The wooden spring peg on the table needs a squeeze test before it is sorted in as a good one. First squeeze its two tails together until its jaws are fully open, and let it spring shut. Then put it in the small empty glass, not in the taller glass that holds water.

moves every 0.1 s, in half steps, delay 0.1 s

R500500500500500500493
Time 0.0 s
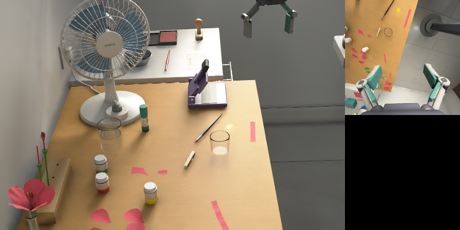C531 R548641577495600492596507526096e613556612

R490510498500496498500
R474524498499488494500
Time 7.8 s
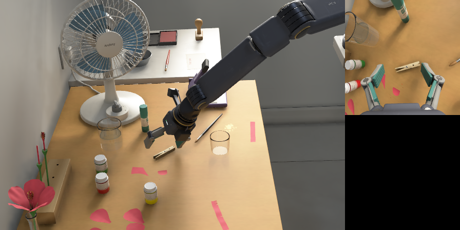C531 R477722584454584527587538530087e560624567

R491490491445534511460
R491492491446534509500
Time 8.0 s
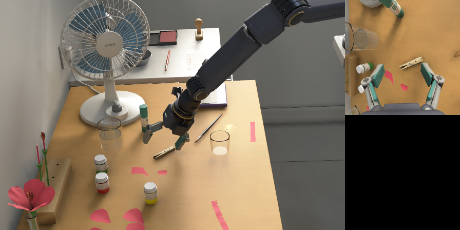C531 R476720583452587515588547510082e556619573

R491496491446534506460
R491500491445534503460
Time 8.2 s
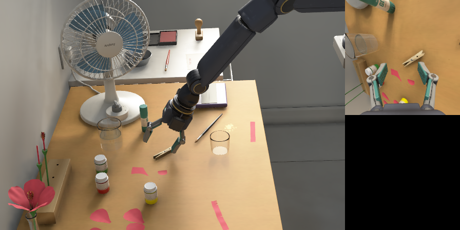C531 R475720582451587504587549489065e553615581

R491500491445534501465
R491502491446534497500
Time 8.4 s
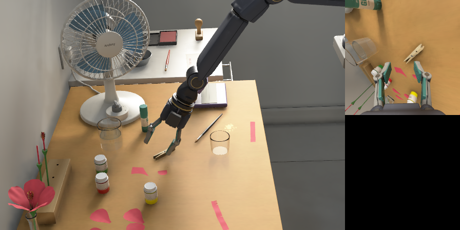C531 R475720581451587495584546472052e551613587

R491506491444532495500
R493508493444532493500
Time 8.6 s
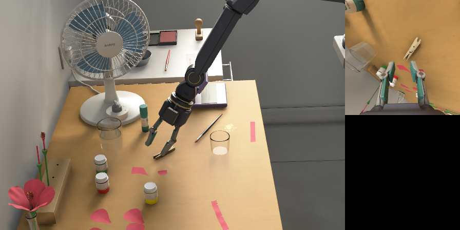C531 R474721580450585481578535449030e546614605

R495508495447530491500
R496508497453526492500
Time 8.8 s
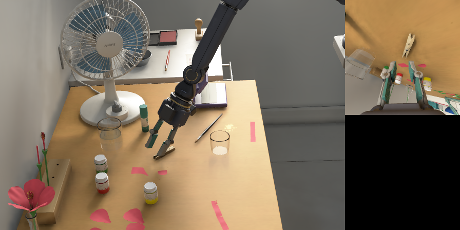C531 R473721579450582473574524437030e544615611

R498506500461520494500
R500506500473512494500
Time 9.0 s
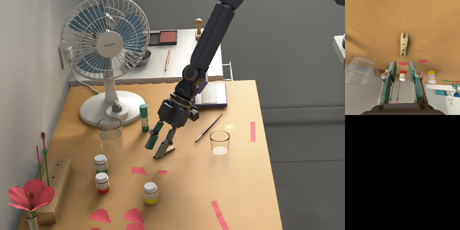C531 R473722579449578463566508426030e544622627

R500504500483508495500
R500504500490504496500
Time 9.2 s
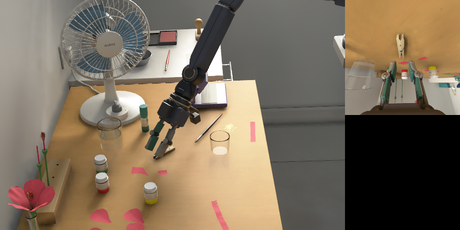C531 R473722579449576459564502423030e544625631

hold
R500502500498500500500
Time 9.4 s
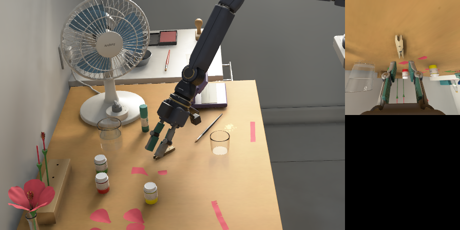C531 R472722579450576458564500423030e544625632

hold
hold
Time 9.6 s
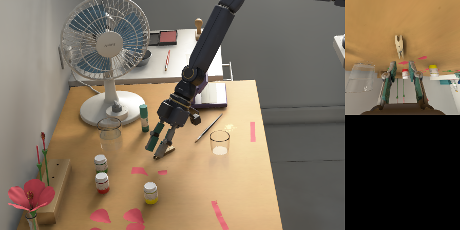C531 R472722579450575458564500423030e544626633

hold
R502510500
R502520502500498500500
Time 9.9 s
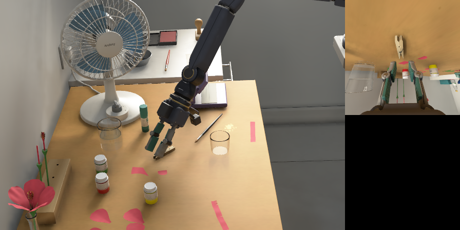C531 R473723579450576458564499423030e544627633

R500518502
R498512502
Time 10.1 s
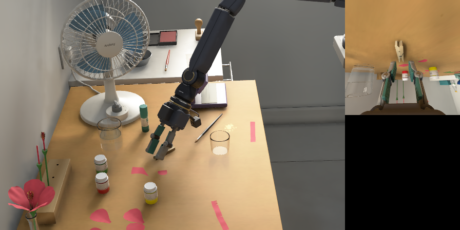C531 R473725579450575458564500423030e544629633

hold
hold
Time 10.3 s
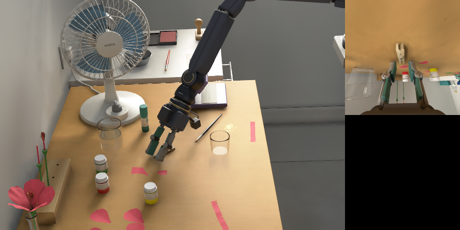C531 R472726580450575458564500423030e544630633

R502500500500500500470
hold
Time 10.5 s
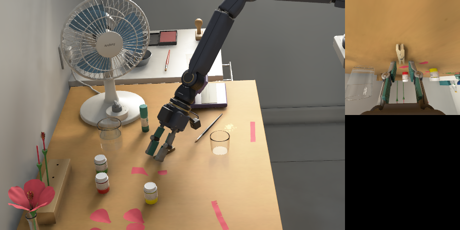C531 R473726580450575458564500423030e544630633

R500500500
hold
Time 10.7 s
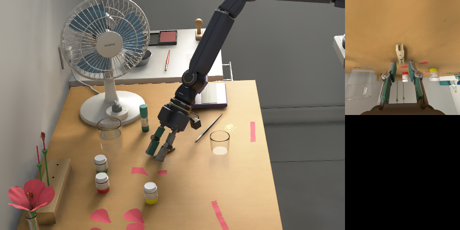C531 R473726580450575458564500423030e544630633

hold
hold
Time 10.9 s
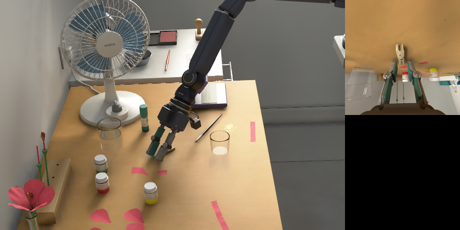C531 R473726580450575458564500423022e544630633

hold
hold
